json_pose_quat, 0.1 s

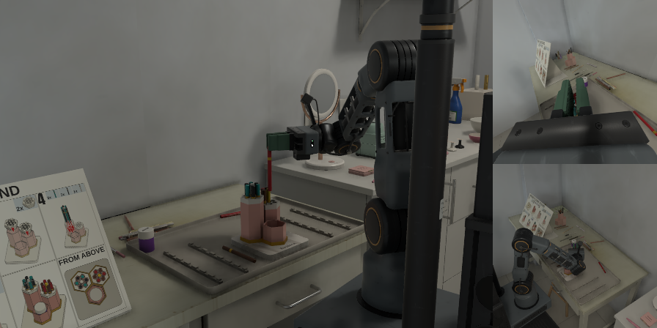R 423 -48 263, 60 80 0, 80 -60 -1, 9. Base. Camera -386 956 537, 65 -72 -25, -75 -66 -2
{"arm": {"position": [0.423, -0.048, 0.263], "rotation": [0.317, -0.633, -0.313, -0.633], "gripper": 0.009}, "base": [0.000, 0.000, 0.000]}

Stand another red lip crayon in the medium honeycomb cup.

{"arm": {"position": [0.423, -0.047, 0.241], "rotation": [0.318, -0.631, -0.316, -0.633], "gripper": 0.006}}
